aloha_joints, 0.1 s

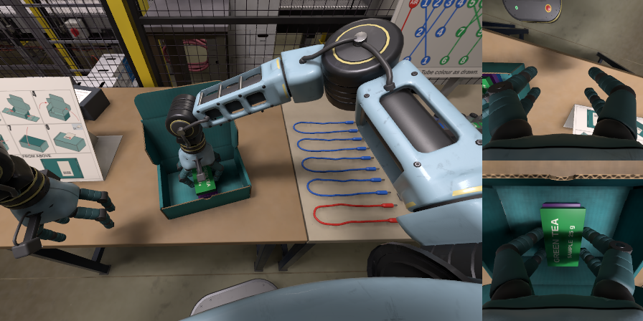R joints 101 10 -118 88 -76 65 161, 452 1 60, -1 -1 -100, -2 100 -1, 50, tips 19 -33 131, 19 34 131, -19 34 131, -19 -33 131. L joints 127 72 -127 135 -83 81 149, 350 246 151, 0 -2 -100, -1 100 -2, 73, tips 19 45 131, 19 -45 131, -19 -45 131, -19 45 131. Torso joints 676. Base. Camera 123 -17 566, 56 -16 -81, -28 -96 0
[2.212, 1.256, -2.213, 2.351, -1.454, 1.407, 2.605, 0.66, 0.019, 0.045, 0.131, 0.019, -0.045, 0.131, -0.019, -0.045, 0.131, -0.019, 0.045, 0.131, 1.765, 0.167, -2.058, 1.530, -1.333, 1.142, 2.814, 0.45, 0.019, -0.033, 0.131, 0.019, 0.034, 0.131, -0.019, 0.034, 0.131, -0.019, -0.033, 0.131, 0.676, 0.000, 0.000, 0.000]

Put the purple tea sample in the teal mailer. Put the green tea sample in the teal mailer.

[2.207, 1.258, -2.209, 2.351, -1.460, 1.420, 2.613, 0.66, 0.019, 0.045, 0.131, 0.019, -0.045, 0.131, -0.019, -0.045, 0.131, -0.019, 0.044, 0.131, 1.748, 0.161, -2.071, 1.526, -1.353, 1.118, 2.823, 0.33, 0.019, -0.032, 0.131, 0.019, 0.032, 0.131, -0.019, 0.033, 0.131, -0.019, -0.032, 0.131, 0.676, 0.000, 0.000, 0.000]
